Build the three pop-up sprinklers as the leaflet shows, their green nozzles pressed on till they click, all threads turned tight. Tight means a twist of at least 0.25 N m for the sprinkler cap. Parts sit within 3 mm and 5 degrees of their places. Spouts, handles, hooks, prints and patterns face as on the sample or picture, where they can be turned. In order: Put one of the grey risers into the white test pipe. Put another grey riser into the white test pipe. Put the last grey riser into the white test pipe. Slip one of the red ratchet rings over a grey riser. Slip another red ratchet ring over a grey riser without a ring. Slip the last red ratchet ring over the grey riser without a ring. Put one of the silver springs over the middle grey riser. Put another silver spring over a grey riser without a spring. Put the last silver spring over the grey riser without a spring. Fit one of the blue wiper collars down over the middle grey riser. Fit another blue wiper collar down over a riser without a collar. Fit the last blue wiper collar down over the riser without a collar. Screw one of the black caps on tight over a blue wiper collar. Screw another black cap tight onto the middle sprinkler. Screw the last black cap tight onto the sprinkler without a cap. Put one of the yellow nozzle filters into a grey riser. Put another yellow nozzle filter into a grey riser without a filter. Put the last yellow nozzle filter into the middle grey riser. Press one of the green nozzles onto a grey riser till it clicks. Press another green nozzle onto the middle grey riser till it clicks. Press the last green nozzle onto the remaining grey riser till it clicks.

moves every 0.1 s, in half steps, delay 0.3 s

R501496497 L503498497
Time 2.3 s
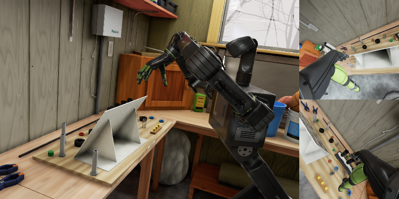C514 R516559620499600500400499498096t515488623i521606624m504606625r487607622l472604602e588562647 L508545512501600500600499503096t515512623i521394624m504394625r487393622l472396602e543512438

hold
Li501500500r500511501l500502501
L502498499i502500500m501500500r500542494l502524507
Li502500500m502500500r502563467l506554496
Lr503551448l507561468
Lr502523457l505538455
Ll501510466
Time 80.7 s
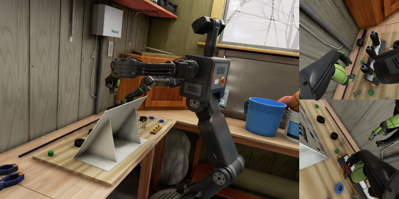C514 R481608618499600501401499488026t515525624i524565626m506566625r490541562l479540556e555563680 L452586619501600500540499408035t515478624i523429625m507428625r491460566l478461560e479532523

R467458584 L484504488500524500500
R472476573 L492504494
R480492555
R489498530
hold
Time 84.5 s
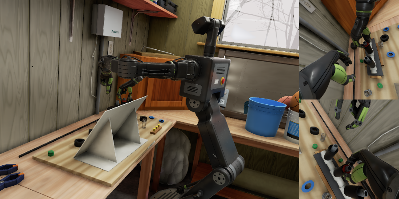C514 R468600646500600499401500488026t515524625i524566626m506566625r490541562l479540556e558554691 L445584614501600500509500400035t515478624i523429625m507428625r491460566l478461560e479533524

Ri500503500m500502501
Rt500501500i500502500m500501500r500500502l500500501
hold
Rt500501500l500500501
Rr500500502l500500501
Ri500499500
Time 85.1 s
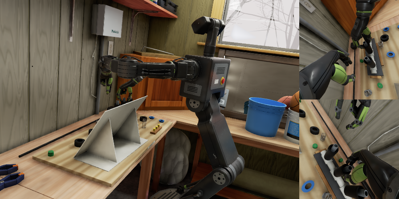C514 R468601646500600499401500488035t515522625i524572626m506571625r490541563l478540557e558554691 L445584614501600500509500400035t515478624i523429625m507428625r491460566l478461560e479533524

R502492501t500496500i500503500m500504500r500499501
R504468502l501499501e493480501
R510446498t500497500e496466509
R540454482500506500500
R571480464500510500500
R585514455500512500500
R587542456500512500500
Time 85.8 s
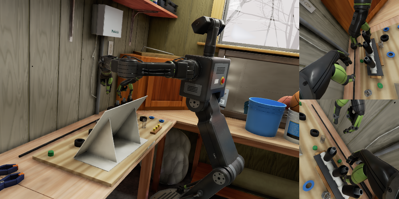C514 R470594646500600499401500489041t515519625i524574626m506575625r490540566l479539559e557550692 L445584614501600500508500400035t515478624i523429625m507428625r491460566l478461560e479532524

R584560457501512498500
R581566458503512499500
R579572459502510501500e517550488
R572572462500510500500
R560564469500508500500
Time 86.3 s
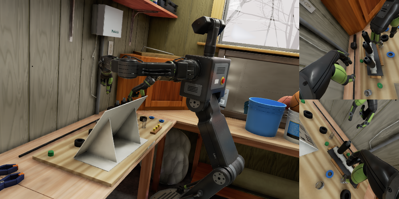C514 R492602634500600500400500500041t515519625i524574626m506575625r490540566l479539559e563557696 L445584614501600500509500400035t515478624i523429625m507428625r491460566l478461560e479532524

R542552478500506500500
R523530489
R508510497
hold
hold
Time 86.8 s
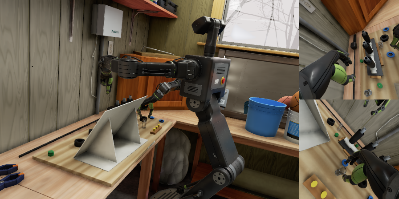C514 R507620626499600500400499508041t515519625i524574626m506575625r490540566l479539559e568570693 L445584614501600500508500400035t515478624i523429625m507428625r491460566l478461560e479532524

R503504499
R503514499501500498500
R503522499
R503526499
R503528499
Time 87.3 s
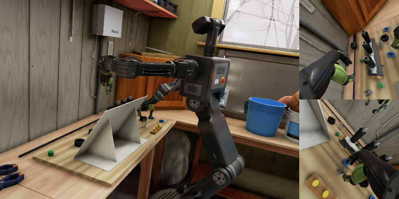C514 R507621626500600500400500508041t515519625i524574626m506575625r490540566l479539559e569571692 L445584614501600500508500400035t515478624i523429625m507428625r491460566l478461560e479532524

R504528500e503508495
R504520502e502504496
R502512501e502504496
R502506501e499502497
hold
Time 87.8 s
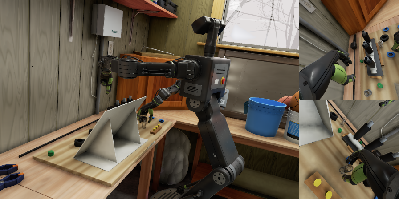C514 R507629626500600501400500508041t515519625i524574626m506575625r490540566l479539559e570574691 L445584614501600500509500400035t515478624i523429625m507428625r491460566l478461560e479532524

hold
Rt500507500i499493500m500494500
Ri499489500m500488500
Rt500507500i500494500
Rt500506500i500495500m500495500
Rt500502500i500498500
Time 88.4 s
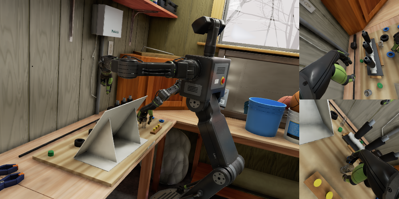C514 R507630626500600501400500508039t515520625i524573626m506574625r490540566l479539559e570575690 L445584614501600500509500400035t515478624i523429625m507428625r491460566l478461560e479532524

Rt500504499i500496499m500498499r500500499
Rr500500498l500500498
Rt500505499i500496499m500496499r500500497
Rl500500497
Rt501505499r500501498
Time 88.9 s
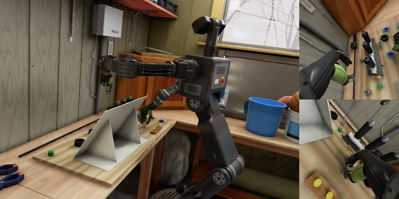C514 R507630626500600501400500508023t515527625i524565626m506565625r490540566l479539559e570575690 L445584614501600500509500400035t515478624i523429625m507428625r491460566l478461560e479532524

Rt501506499r500501498l500501498
R502494501
R494474504500502500500r499501498
R484452510500504500500
R470432516500506500500
R456420525500508500500e470454505
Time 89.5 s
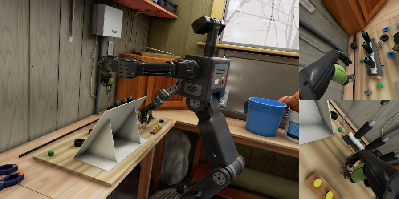C514 R507630626500600501400500508021t515527625i524563625m506563625r491541561l479540555e570575690 L445584614501600500508500400035t515478624i523429625m507428625r491460566l478461560e479532524

R449416530500510500500e468448506
R446416531500510500500l501500499
R445418529500508500500t500507498r500500499
R444420532502508501500
R443422534502508501500
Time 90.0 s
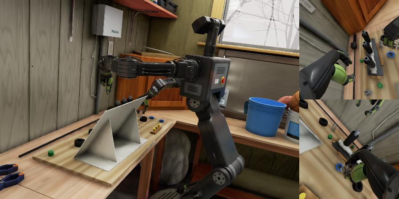C514 R497612631500600501401500514021t515527625i524563625m506563625r490541560l478540555e564565692 L445584614501600500509500400035t515478624i523429625m507428625r491460566l478461560e479532524

R440424535500510500500
R437428536499510502500e471448486
R437438536499508502500e473440487
R447466530501506503500e478448487
R464496522502506501500e486468488
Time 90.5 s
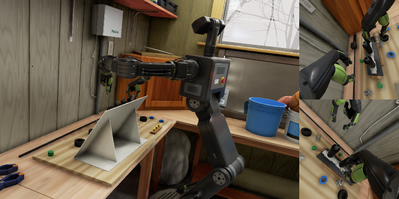C514 R481591640501600501403501523021t515528624i524563626m506564625r490541560l479540554e557553690 L445584614501600500509500400035t515478624i523429625m507428625r491460566l478461560e479533524

R482506513e494482495
Re497496496
R504498502499500502500
R504498500
hold
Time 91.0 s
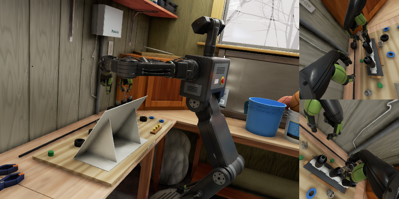C514 R468584647501600501404500528021t515528624i524563626m506564625r490541560l479540554e552541688 L445584614501600500509500400035t515478624i523429625m507428625r491460566l478461560e479533524

R503502499
R503508499e500496500
R504510500e500498500
R504508502e500498500
R504508500e500496500
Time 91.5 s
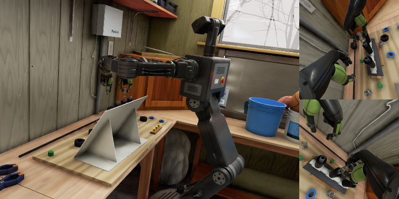C514 R468585647500600501404500528021t515528624i524563626m506564625r490541560l479540554e552542688 L445584614501600500509500400035t515478624i523429625m507428625r491460566l478461560e479532524

R504508502e498492499
R503508499
R504508500
R504506500
hold
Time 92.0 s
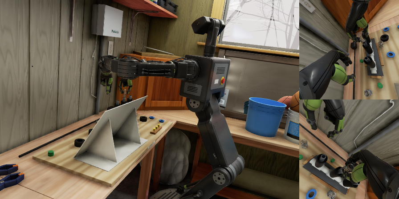C514 R468588647500600501404500528021t515528624i524563626m506564625r490541560l479540554e553541689 L445584614501600500509500400035t515478624i523429625m507428625r491460566l478461560e479533524

hold
Rt501506499i499496499m500496499r500501499
hold
R503506499
R503516499
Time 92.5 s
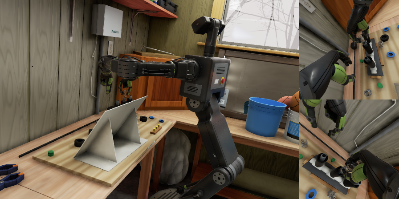C514 R468590647500600501404500528021t515528624i524563626m506564625r490541559l479540554e553541689 L445584614501600500508500400035t515478624i523429625m507428625r491460566l478461560e479532524

R503526499
R503532499499500502500
R504530500
R504524502
R504514502
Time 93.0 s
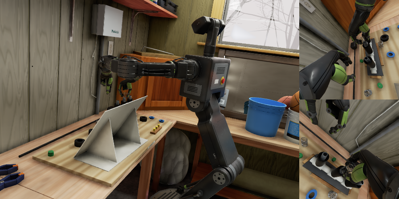C514 R468594647500600501404500528021t515527624i524563625m506563625r490542559l479541554e553543688 L445584614501600500509500400035t515478624i523429625m507428625r491460566l478461560e479532524

R503508499t501505499i499498500m500498499
Rt500502500i500499500m500499500
Rt500499500i500501500m500501500
R504498502t500497500i500503500m500503500
Rt500495500i500505500m500505500
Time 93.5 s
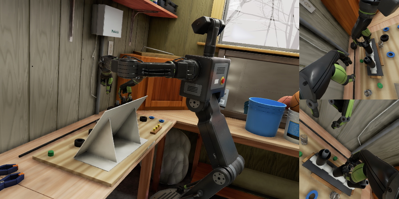C514 R468600647500600500404500528022t516527625i524563626m506563625r490542559l479541554e553547688 L445584614501600500508500400035t515478624i523429625m507428625r491460566l478461560e479532524

Rt500494500i500507500m500508500r500500502l500500502
Rt500498500m500506500r500500503l500498503
Rr500501503
Rr500500502l501499503
Rr500500502
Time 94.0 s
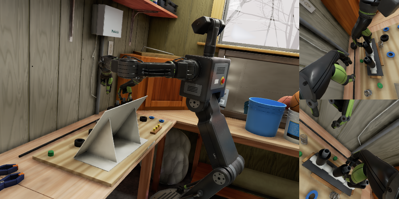C514 R468600647500600500404500528034t515521625i524570626m506570626r490542560l479540555e553547688 L445584614501600500509500400035t515478624i523429625m507428625r491460566l478461560e479532524

Rl500500502
Rr500500502
Rr500499501
R503494499t500497500i500503500m500503500r500499501
R503476499r500499501
R506452501e497472505
R528440507r500499501e510464525
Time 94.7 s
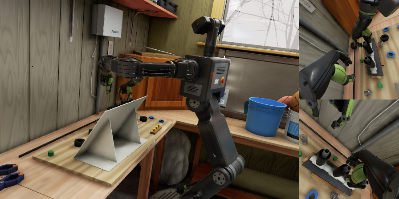C514 R468600647500600500404500528035t515522625i524572626m506572626r490541565l478539559e553547688 L445584614501600500509500400035t515478624i523429625m507428625r491460566l478461560e479532524

R552444512
R570486517
R576532518
R569566514
R555582512
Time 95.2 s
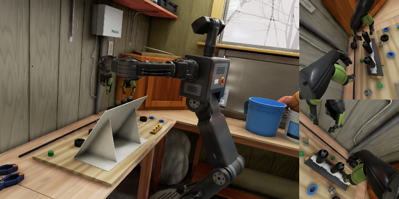C514 R475588648499600500404499528041t515519625i524575626m506575626r490540566l478539559e556541693 L445584614501600500509500400035t515478624i523429625m507428625r491460566l478461560e479532524

R540592509e530548512
R530592506e521546502
R519580503e513540496
R510562503
R504534502
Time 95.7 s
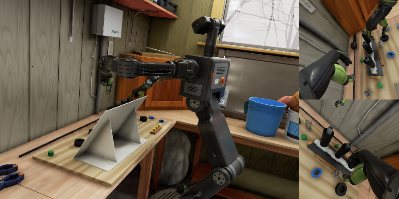C514 R490609652499600500404499528041t515519625i524575626m506575626r490540566l478539559e566551701 L445584614501600500508500400035t515478624i523429625m507428625r491460566l478461560e479532524

hold
R503498499
hold
hold
hold
R502506501
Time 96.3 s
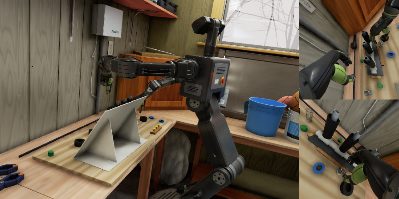C514 R492620652500600500404500528041t515519625i524575626m506575626r490540566l478539559e568559700 L445584614501600500509500400035t515478624i523429625m507428625r491460566l478461560e479533524

R503514499
R504522500
R504528500
R502528501
R503524499
R503520499
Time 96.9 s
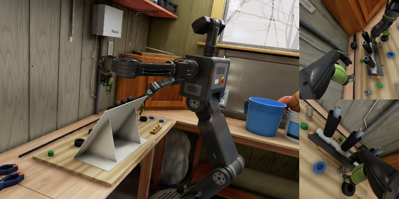C514 R492624652500600500404500528041t515519625i524575626m506575626r490540566l478539559e569560700 L445584614501600500509500400035t515478624i523429625m507428625r491460566l478461560e479533524

R502514501
hold
hold
R503498499t500507500i500494500m500493500
Rt500511500m500489500
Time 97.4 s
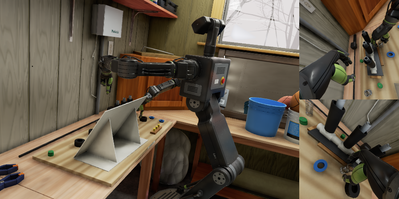C514 R492630652500600500404500528041t515519625i524575626m506575626r490540566l478539559e569564698 L445584614501600500508500400035t515478624i523429625m507428625r491460566l478461560e479533524

Rt500506500i500493500m500494500
Rt500505500i500493500m500495500
Rt500503499i500497499m500498499
Rt500507499i499497499m500496499r500500498l501501498
Rt500506498r500500497
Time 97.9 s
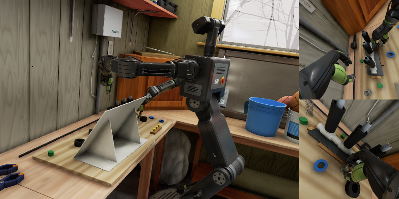C514 R492630652500600500404500528025t515527625i524568626m506567626r490540566l478539559e569564698 L445584614501600500508500400035t515478624i523429625m507428625r491460566l478461560e479533524

Rt500506499i499497500m500496499r500500497l501500497
Rr500500497l500500498
Ri500497499r500500497l500500498
Rl500501498
R504492502 L503498499500498500500t500503500i500496500m500497500
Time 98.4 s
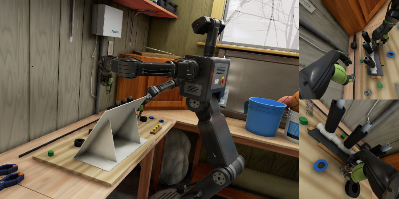C514 R492630652500600500404500528022t516528624i523566626m506565626r490540563l479539556e569564698 L445584614501600500509500400035t515478624i523429625m507428625r491460566l478461560e479533524

R502470501r500501498l500501499e495480506 L500508491500492500500
R500442500e490466511 L497520479500486500500
R499414502500504500500e488456514 L491538469500478500500
R497398505500510500500e487450513 L487554462500472500500
R493390510500512500500e486446511 L487564462499470502500
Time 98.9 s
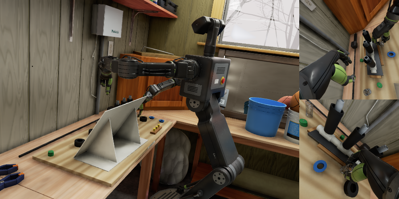C514 R491626652499600500404499528022t515528625i524565625m506565625r490541560l479540554e569563699 L445586613502600500513500401040t515481624i523425625m507425625r491460566l478461560e479533523

R490390515500512500500e484446505 L487566462499468502500
R484394523500512500500e485444504 L488568465500468500500
R476400530500512500500e486444502 L488566465500468500500
R464412545500512500500 L489566468499468502500
R456434556500510500500 L490566471499470502500
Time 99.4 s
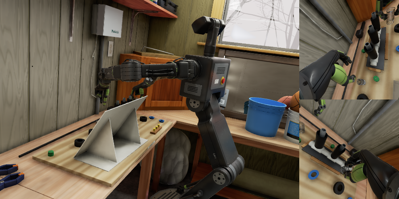C514 R489599655499600500407499537022t515528625i524565625m506565625r490541559l478541554e566549702 L441602603501600500539499408041t515481624i523425625m507425625r491460566l478461560e483535517

R458472553500508500500 L494556477502476501500
R468506542500506500500 L496542485500482500500
R484514523 L499522493
hold
hold
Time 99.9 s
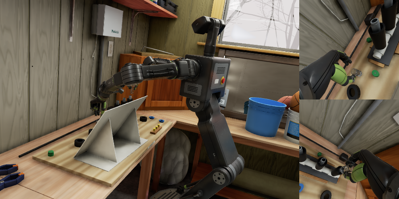C514 R479583667500600500411500545022t515528625i524565625m506565625r490541559l478541554e563539702 L438619595502600500561499421041t515481624i523425625m507425625r491460566l478461560e485538515

R504498500
hold
hold
R504500502
R504504500
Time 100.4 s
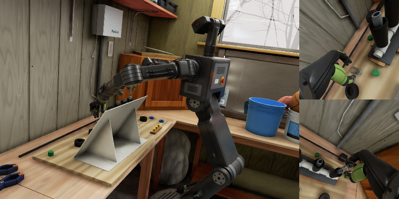C514 R477584669500600500411500546022t515528625i524565625m506565625r490541559l478541554e563540702 L437621594502600500563499422041t515481624i523425625m507425625r491460566l478461560e485539516

R504508500
R504510500
R502510501
R502508501
R503508499
R504510500
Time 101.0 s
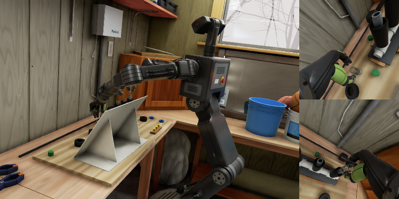C514 R477587669500600500411500546022t515528625i524565625m506565625r490541559l478541554e563541702 L437621594502600499563499422041t515481624i523425625m507425625r491460566l478461560e484539516

R504508500
R504502500
hold
hold
R503508499
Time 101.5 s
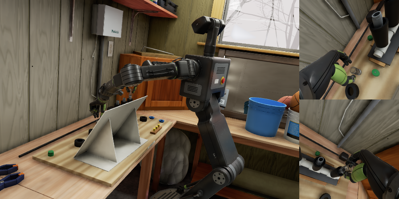C514 R477590669500600500411500546022t515528625i524565625m506565625r490541559l478541554e564543702 L437621594502600499563499422041t515481624i523425625m507425625r491460566l478461560e484539516

R503518499t499506498i500499500r499501500
R504528500e497508496
R504532502502502501500
R504528502t500505499
R503524499500500500500t500504499m500497499
